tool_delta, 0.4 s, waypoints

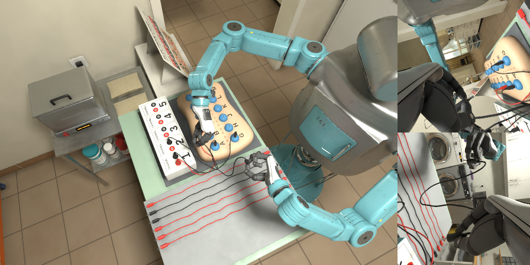R -33 801 360, -42 81 -42, 51 -17 -84, 0, tips 11 36 124, 19 55 126, 7 45 63. L 135 786 277, -79 46 41, -42 9 -90, 1, tips 17 -34 107, 19 -55 108, 6 -45 63. Base. Camera 1896, -3 89 45, 100 3 0

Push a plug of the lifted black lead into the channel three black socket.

R551645493506498492501t506521492i501478490m500500500 L456511439487502495499t500488494i503513491m500500500 B500500500
